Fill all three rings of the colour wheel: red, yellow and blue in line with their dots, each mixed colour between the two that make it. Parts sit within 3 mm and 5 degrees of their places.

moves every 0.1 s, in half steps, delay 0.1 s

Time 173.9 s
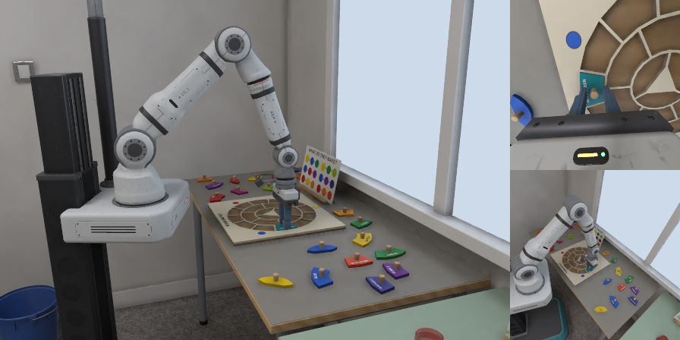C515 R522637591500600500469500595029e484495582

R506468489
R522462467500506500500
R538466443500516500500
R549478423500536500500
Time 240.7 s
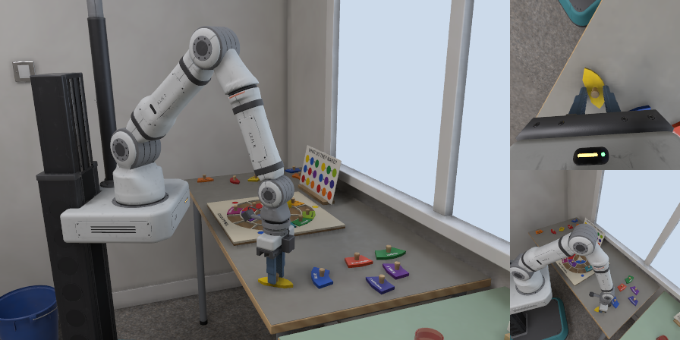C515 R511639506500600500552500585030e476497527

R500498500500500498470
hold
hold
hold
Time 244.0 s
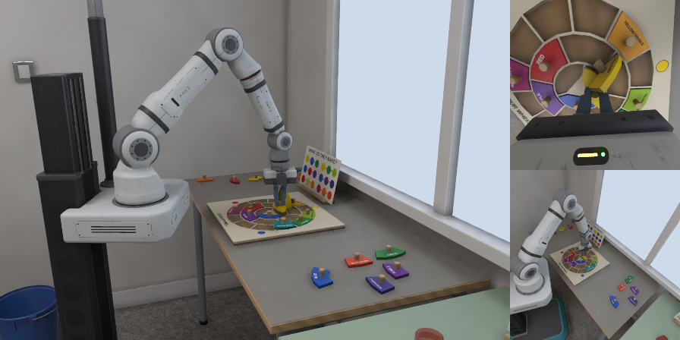C515 R519632626500600500599500511013e476495601

R500510500
hold
hold
hold
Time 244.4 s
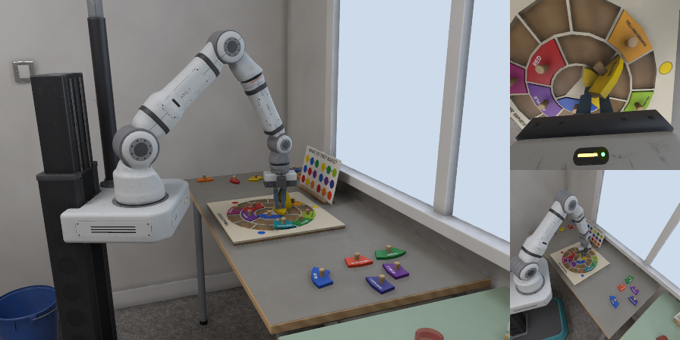C515 R519634626500600500599500511013e478496602

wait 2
R502502498
R502504498
R500506500
R500508500
R500508500
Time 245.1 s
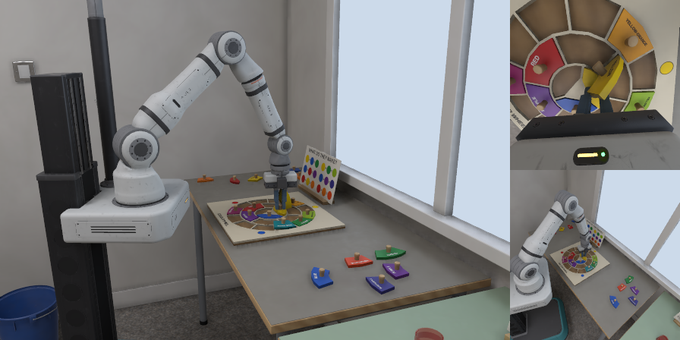C515 R519635626500600500599500511013e478497602

R500508500
hold
hold
R500500500500500500517
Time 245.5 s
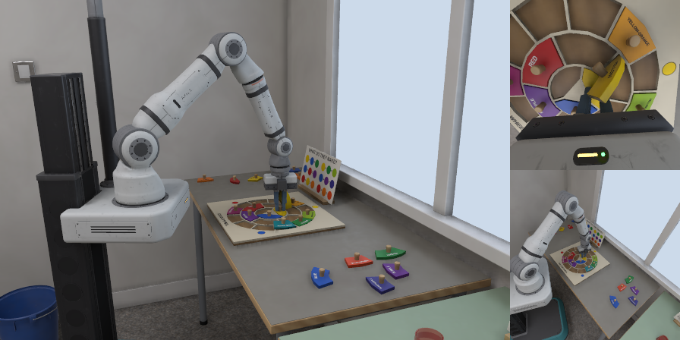C515 R519636626500600500599500511013e479498603

hold
hold
hold
hold
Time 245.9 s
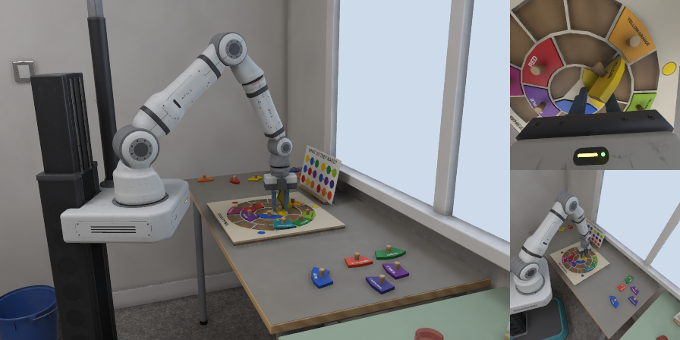C515 R519637626500600500599500511030e479498603

hold
R501482494
R507464485
R524460451
R544470418
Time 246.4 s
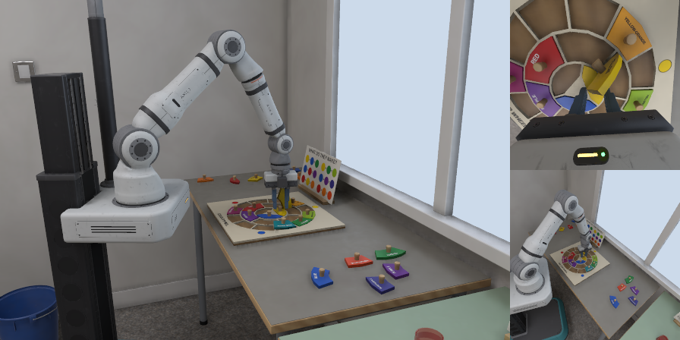C515 R520633624500600500599500511030e477496601

R556482392
R562492382
R562498380500498500500
R562502380
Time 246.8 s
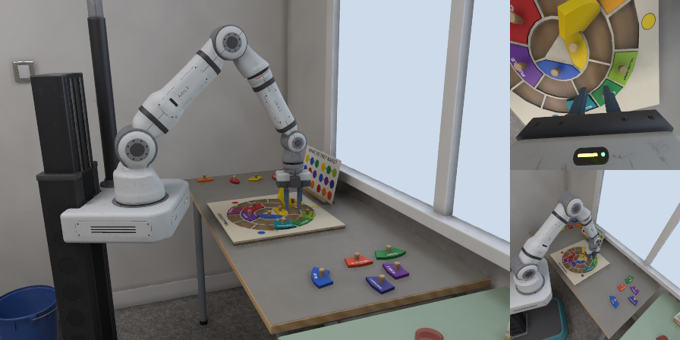C515 R531628604500600501599500511030e481494587

R562500379498498500500
R562500379498498500500
R562500379
R562500380
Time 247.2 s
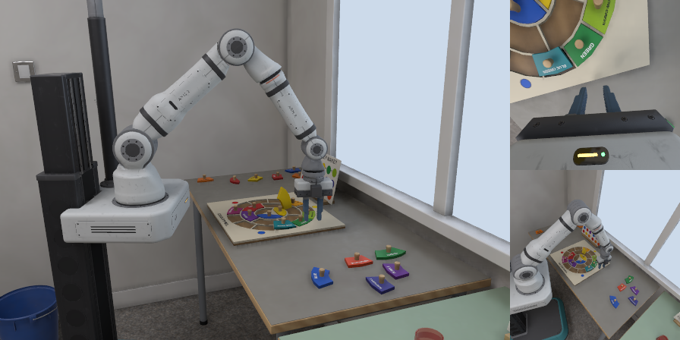C515 R545628578500600500599500512030e488498573

R562500380500498500500
R562500380
R557502388
R551502399
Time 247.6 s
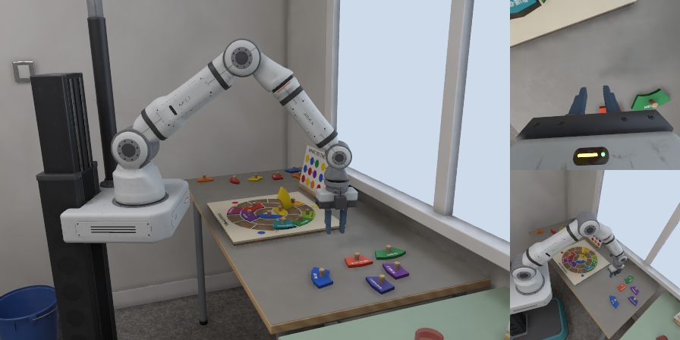C515 R558628553500600501599500513030e493505558

R539504425498498500500
R526506450
R515506472
R509504483
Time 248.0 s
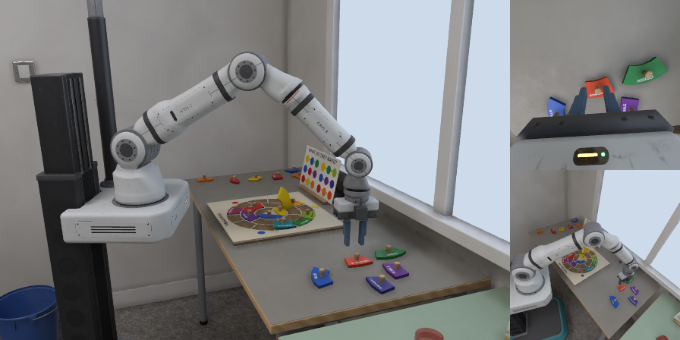C515 R567629536499600500599501514030e497513549

R503502492
hold
hold
hold
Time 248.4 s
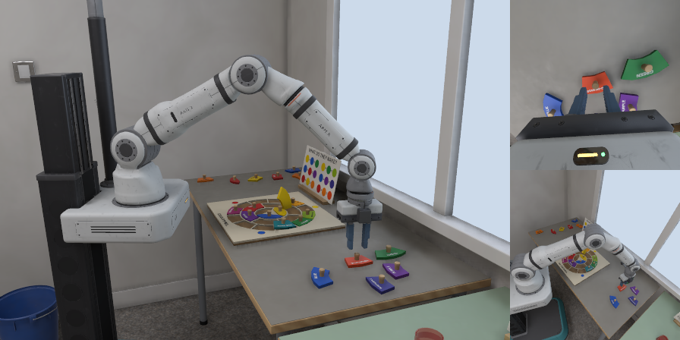C515 R568630533500600500599500514030e498514548

R502510502
R502520502
R500532500
R498534500
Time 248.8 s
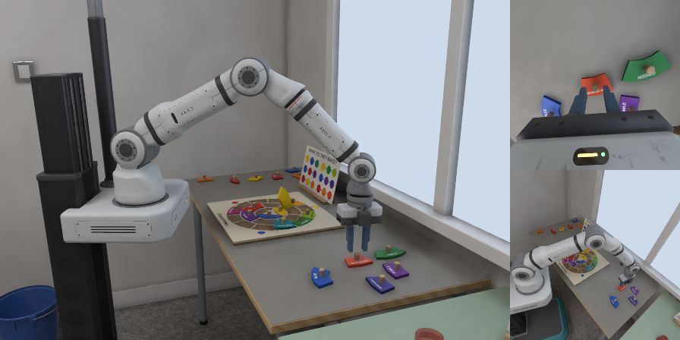C515 R568633534500600500599500514030e498515548

R498530500
R500520500
R500508500
hold
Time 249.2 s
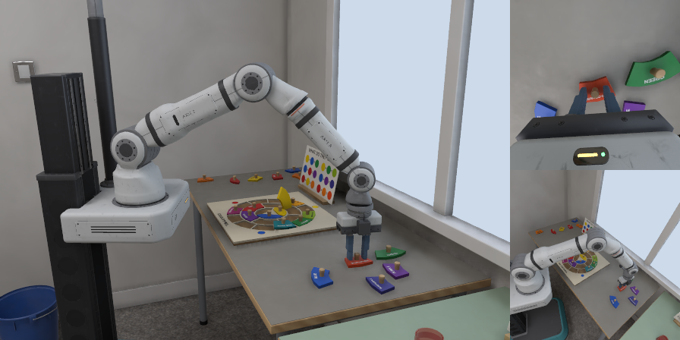C515 R568639534500600500599500514030e500519547

R500500500500500498470
R500500500
hold
hold
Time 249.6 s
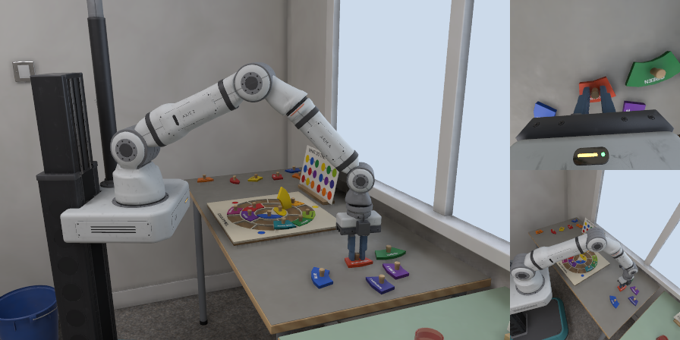C515 R568639534500600500599500514015e500519547

hold
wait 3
R500480502
R497460508
R483444532500498500500
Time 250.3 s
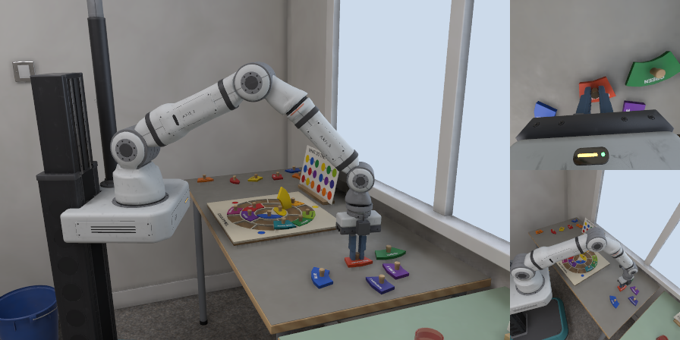C515 R568638534500600500599500514013e500518548

R466444559500492502500
R454458582500474502500
R448478595500454500500
R445492598502432500500
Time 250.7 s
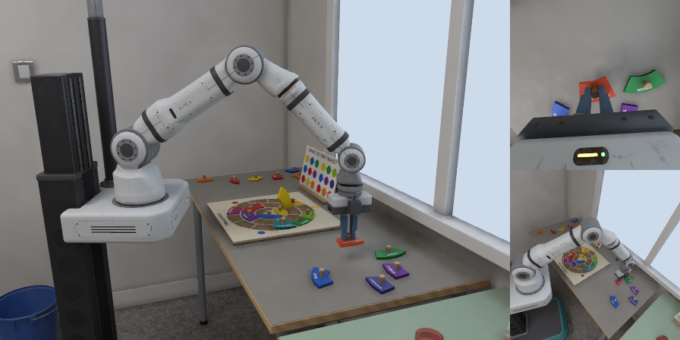C515 R562627545500600500597500523013e494507554

R445496600502418502500
R445498600500412502500
R443500600500410500500
R443500600502408500500
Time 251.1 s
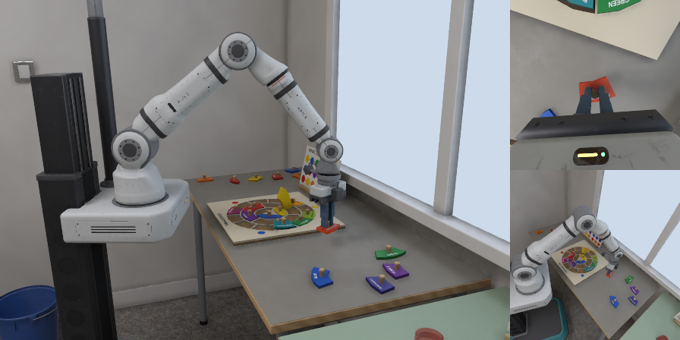C515 R550626566500600499570500571013e489499566

R445498598502408500500
R445500598502410502500
R445500600502410502500
R445500600502410500500
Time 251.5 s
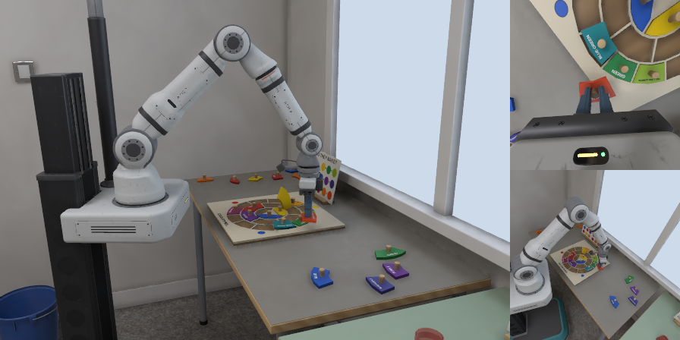C515 R538626587500600500511500599013e483494578

R443498600500408500500
R443498598500408500500
R445500598502410500500
R445500598502410502500
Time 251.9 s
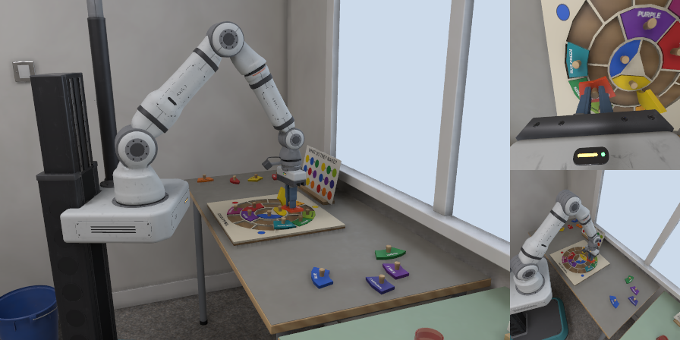C515 R526626608501600499446501584013e477491590

R445498600502410502500
R445500600502410500500
R445500600502412500500
R443504598500422500500
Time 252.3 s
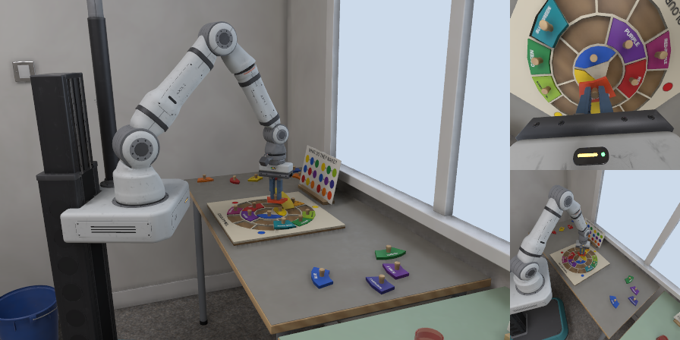C515 R514626629500600500406500533013e471491602

R446510596500436500500
R456520580502458500500
R468528558502478502500
R483530532
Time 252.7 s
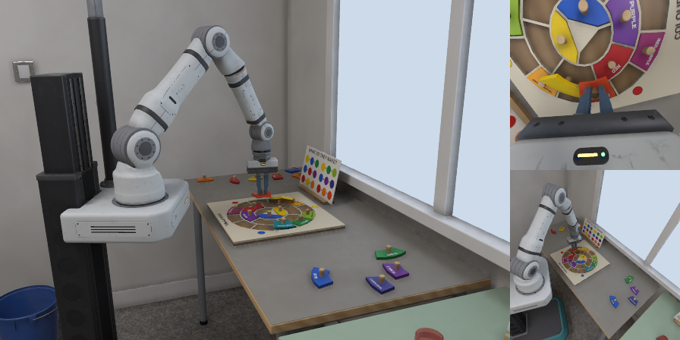C515 R502629650500600500401500485013e465494616

R491526515
R497518504
R500512500
hold
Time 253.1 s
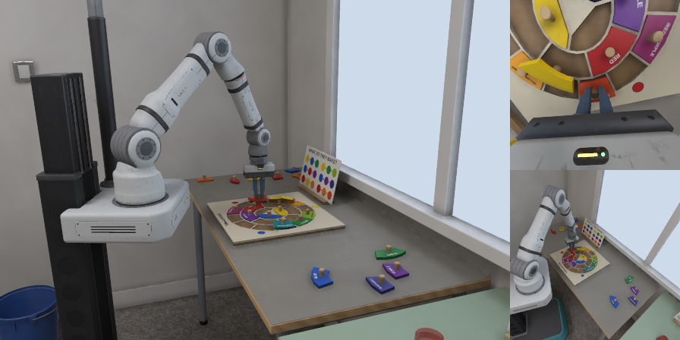C515 R500634654500600500401500483013e466497619

hold
hold
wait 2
R500502500
R500504500
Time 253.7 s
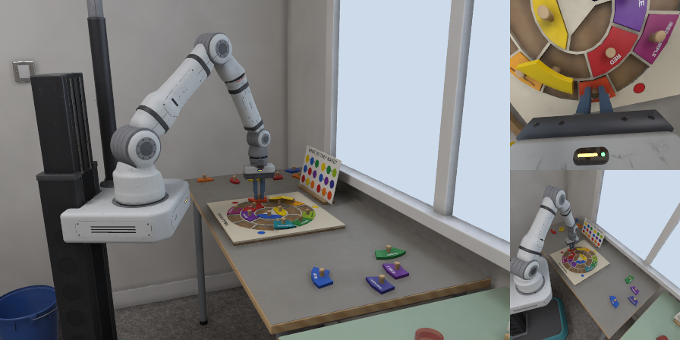C515 R500635653500600500401500484013e466497619

R500506500
R500506500
R500508500
R500508500
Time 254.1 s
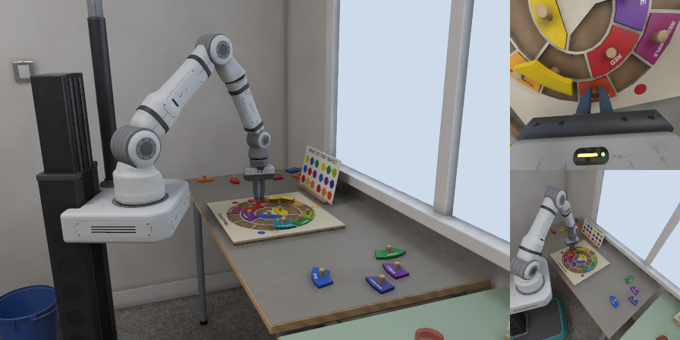C515 R500636653500600500401500484013e467498619

hold
hold
R498500500500500500517
hold
hold
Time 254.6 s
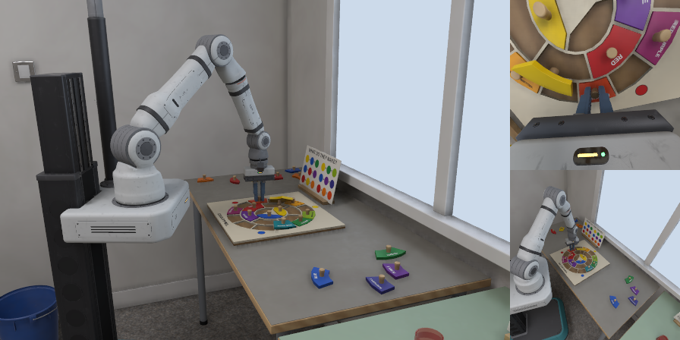C515 R500637653500600500401500484013e467499620

hold
hold
hold
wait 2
R499482504
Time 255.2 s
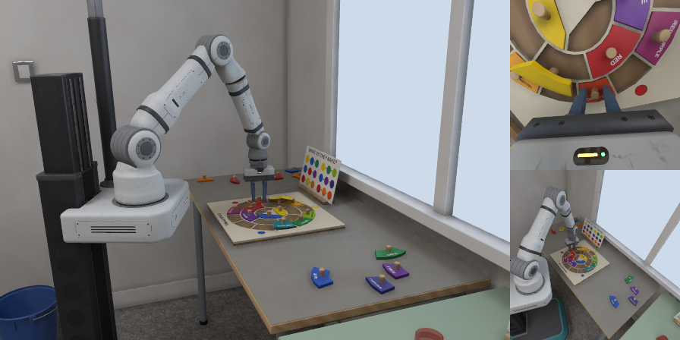C515 R500637653500600500401500484030e467499620

R496466513
R484460546
R472466583
R464480610
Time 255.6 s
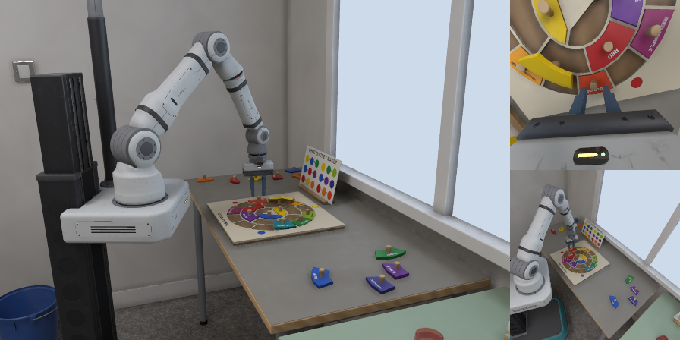C515 R499631657500600500401500484030e464496620

R460492621
R459500625500498500500
R457500625
R457500625
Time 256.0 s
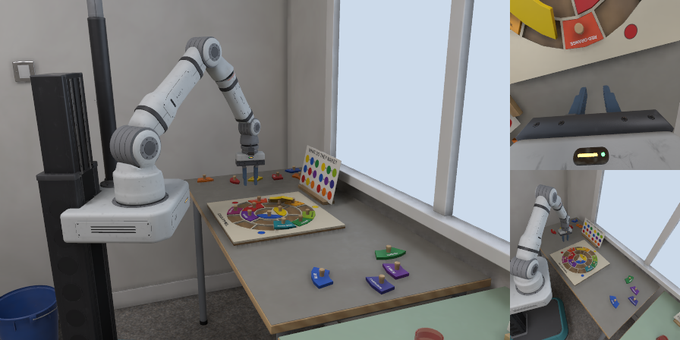C515 R491629682500600500401500483030e457501631

R459500625
R459502625
R460502623
R461502615
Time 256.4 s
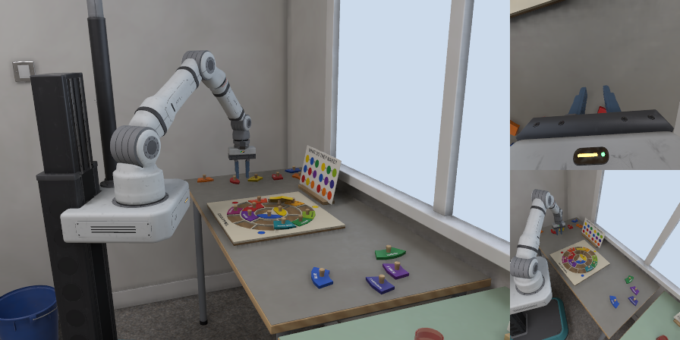C515 R481629709500600499402500483030e451512644

R465502600
R476504575
R484504550
R491506529
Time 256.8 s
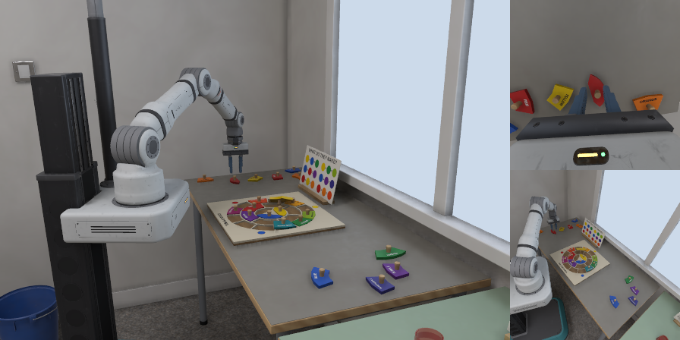C515 R474629730500600500402500483030e446527654

R495506517
R499504508500498498500
hold
R500500500500500500500
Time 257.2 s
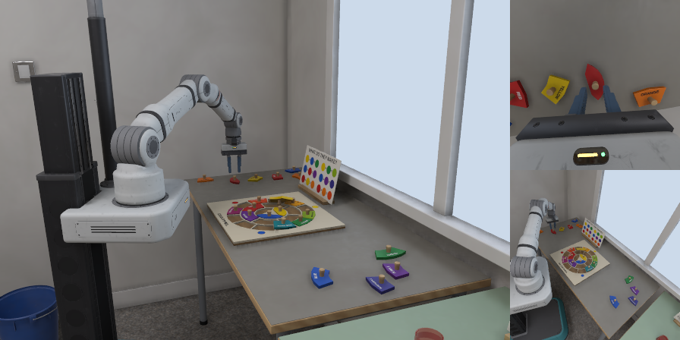C515 R473630734500600500402500482030e445531656

hold
R500500498
hold
hold
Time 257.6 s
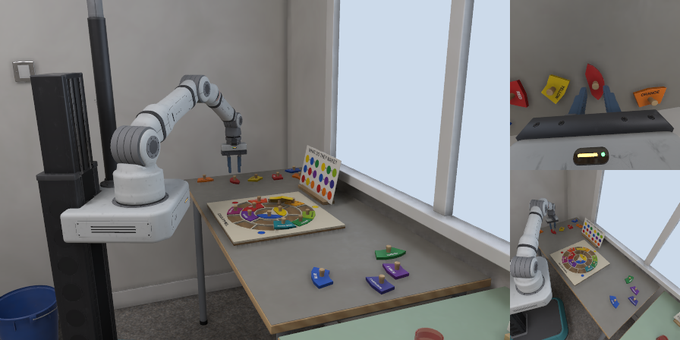C515 R473630734500600500402500482030e445531656

R500508500
R498520500
R498530500
R498534500
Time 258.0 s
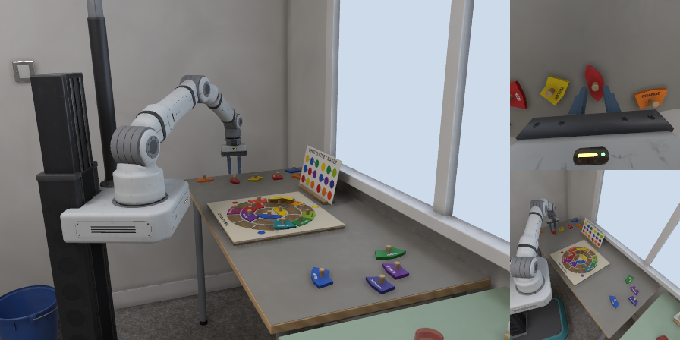C515 R472632734500600500402500482030e445532656

R498528498
R500520498
R500508500
R500502500
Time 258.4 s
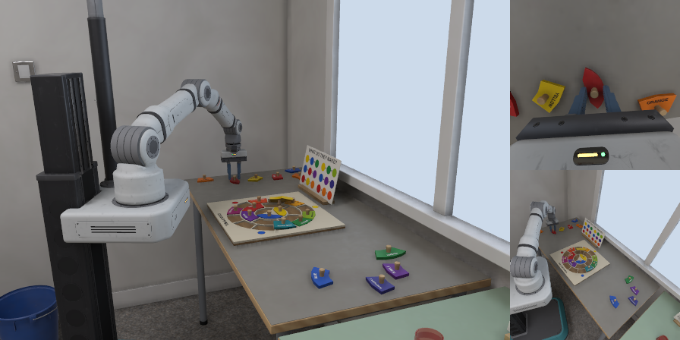C515 R472638734500600500402500482030e445536657

hold
R500500500500500500470
hold
hold
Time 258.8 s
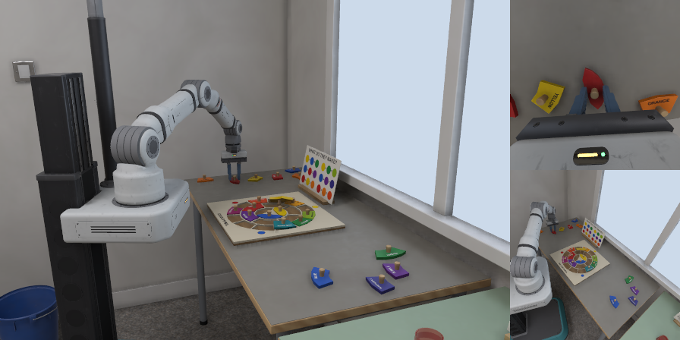C515 R472639734500600500402500482019e445536657

hold
hold
hold
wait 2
R500480498
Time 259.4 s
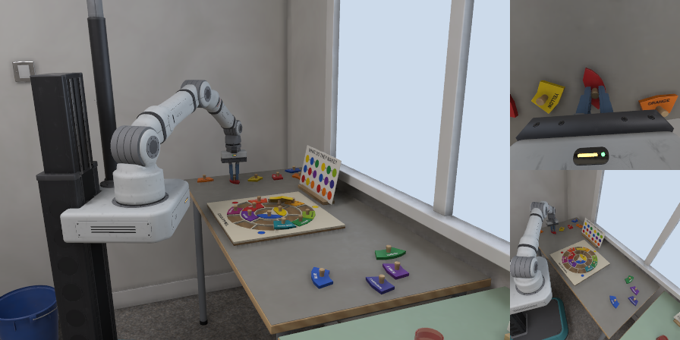C515 R472639734500600500402500482013e445536657

R501462492
R509444467
R519442434500504500500
R530456404500512500500
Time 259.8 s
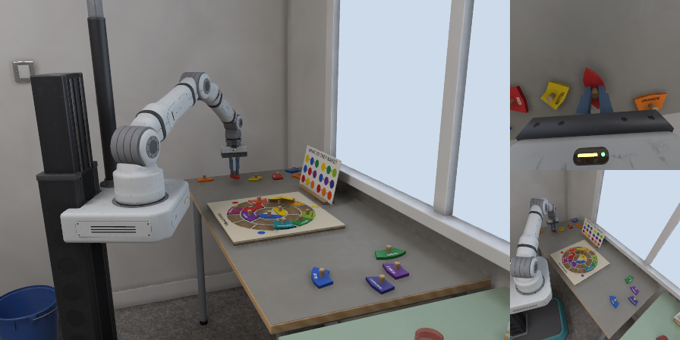C515 R474630729500600500402500482013e446529655

R533478386500522500500
R536494378498534500500
R536496376498542500500
R536498376500544500500
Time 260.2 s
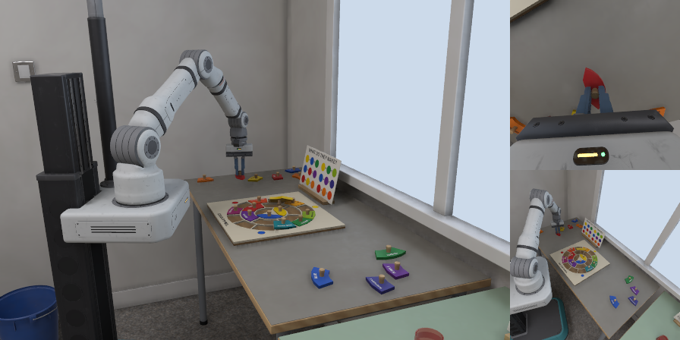C515 R481626705500600500400500502013e449510643

R535498376500546500500
R535500376498546500500
R536500376498546500500
R536498376498546502500
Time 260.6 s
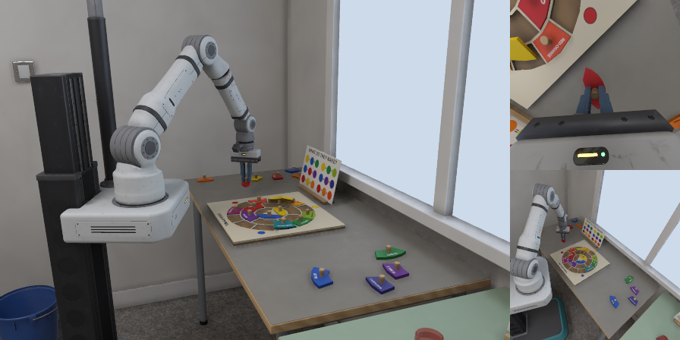C515 R489626679500600500406500535013e454499630

R536498376500548500500
R536498376500546500500
R536500376498544500500
R536504378498538500500
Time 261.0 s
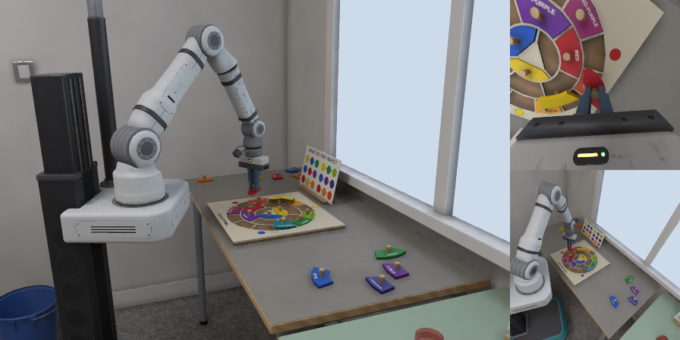C515 R497626653500600501423499564013e460491617

R533512386498530500500
R525522411498518500500
R518528440498508500500
R509528471
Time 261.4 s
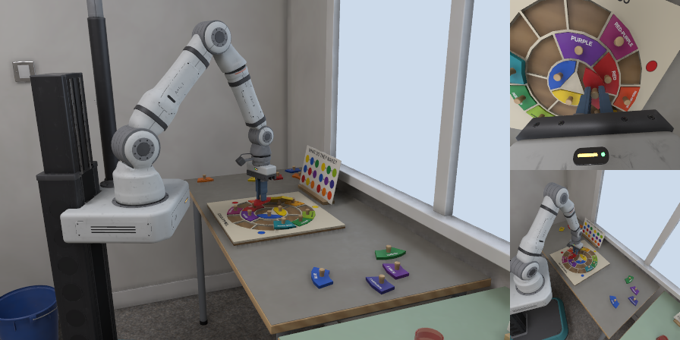C515 R504630630500600500437500578013e468490605

R502526488500500500500
R500518498
R500510500
R502504500
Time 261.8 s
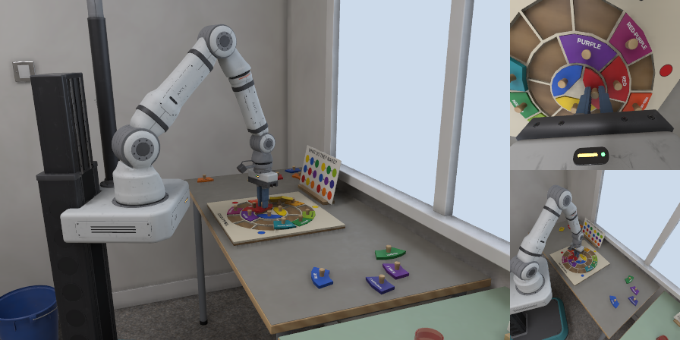C515 R504634628500600500437500578013e471492606

R500502500
R500500500
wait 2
R500502500
R500504500
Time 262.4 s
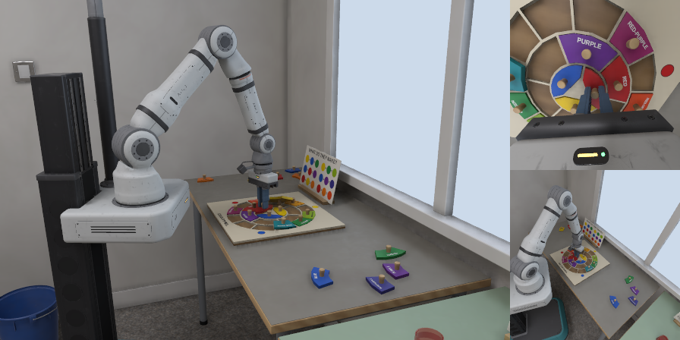C515 R504635629500600500437500578013e471493606

R500506500
R500508500
R500508500
R498508500
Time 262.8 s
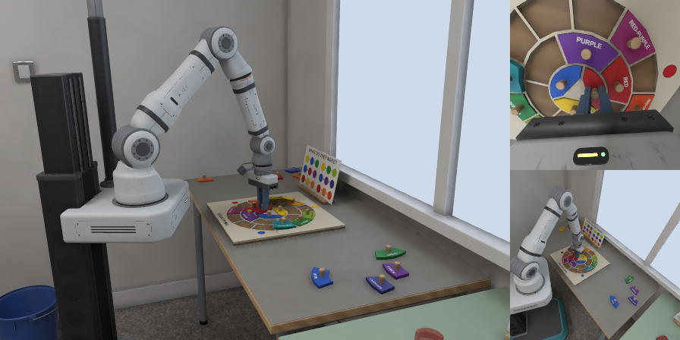C515 R504636629500600500437500578013e472494606

hold
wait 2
R500500500500500500517
hold
hold
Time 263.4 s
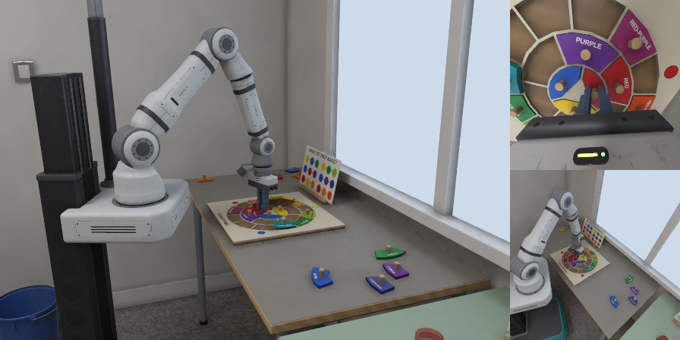C515 R504637629500600500437500578013e473494607

hold
hold
hold
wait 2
R503484496
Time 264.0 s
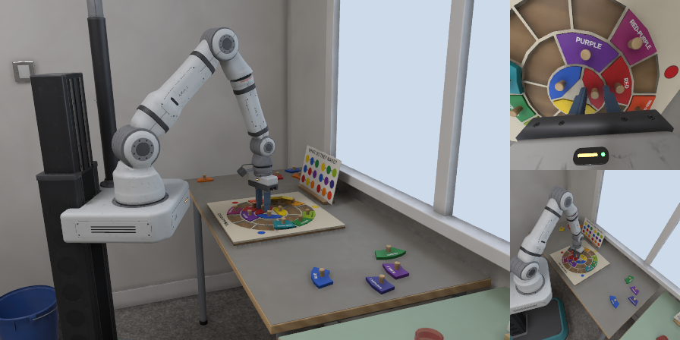C515 R504637629500600500437500578030e473494607

R510466489
R531460469500502500500
R558466445500506500500
R579478426500514500500
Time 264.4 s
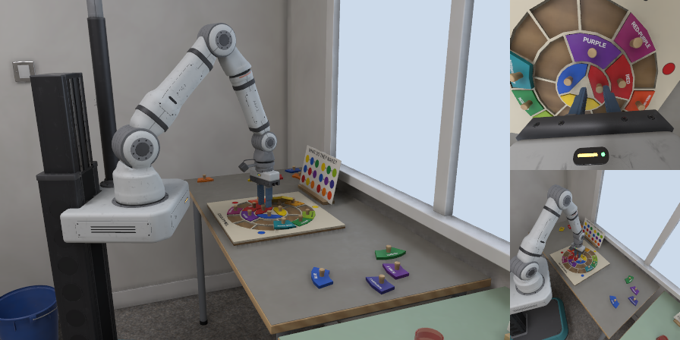C515 R507631626500600500438500578030e471491603

R589490415500520500500
R591498412500524500500
R593500412500526500500
R591500412498528500500
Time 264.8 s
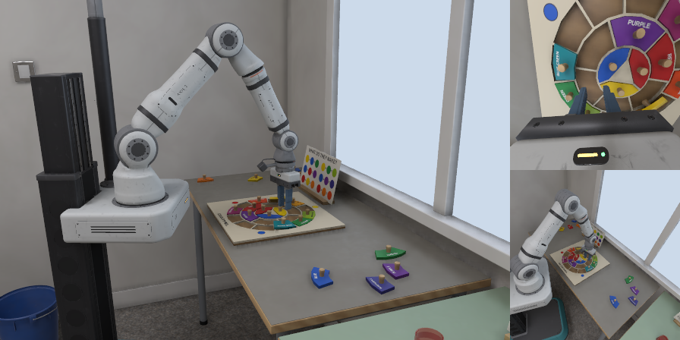C515 R525628609500600501449499586030e479492591

R591500412498530500500
R591502412498530498500
R591502412500528498500
R591500412500528500500
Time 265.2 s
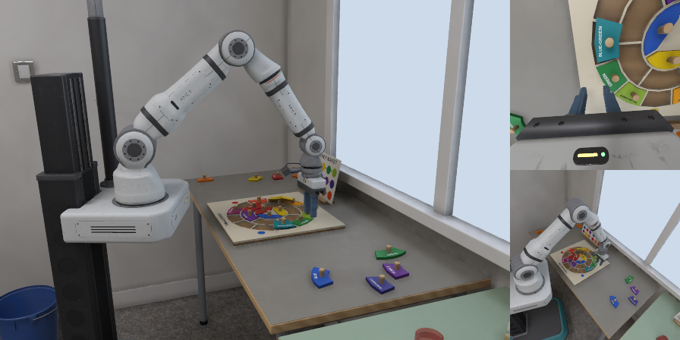C515 R545629590500600500468500595030e488499579

R591500412498528500500
R591500414498530500500
R591500414500530498500
R591500412500528498500
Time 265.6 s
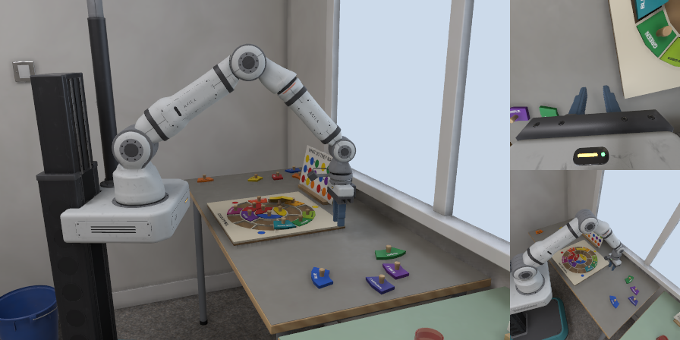C515 R565629572499600500489500599030e496509569

R591500414498526500500
R584502423498522500500
R572504433498516498500
R551502450500508498500
